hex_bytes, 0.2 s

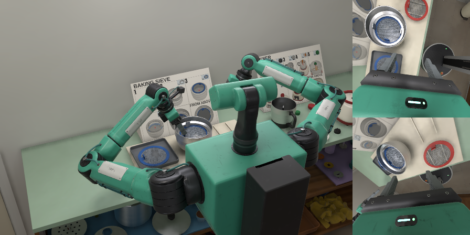R 226 1059 1630, -39 91 -17, 92 38 -7, 80. L -8 1064 1461, 41 90 17, 39 0 -92, 80. Base. Camera 1314, -1 57 82, 100 2 0

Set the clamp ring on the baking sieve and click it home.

8008008008008008004557F68077FB800800800469800800800
